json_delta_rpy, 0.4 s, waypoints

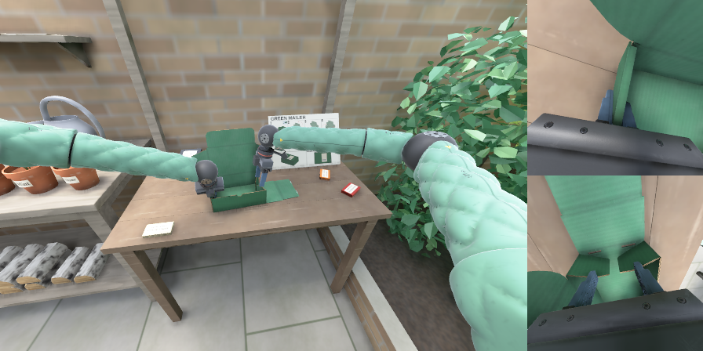R 828 -98 887, -3 19 -98, -99 -13 1, 64. L 823 121 824, 44 5 -90, 10 -99 0, 9. Base. Head -9 34. Camera 152 -14 1383, 81 -12 -57, -15 -99 0

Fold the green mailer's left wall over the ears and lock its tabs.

{"right": {"position": {"x": 1.7, "y": -33.9, "z": 26.9}, "rotation": {"roll": -2.3, "pitch": -2.3, "yaw": 13.5}, "grip": 0.24}, "left": {"position": {"x": -0.1, "y": 0.7, "z": -4.9}, "rotation": {"roll": 0.4, "pitch": -1.8, "yaw": 0.0}, "grip": 0.52}, "head": {"pan": 0.1, "tilt": 0.0}}
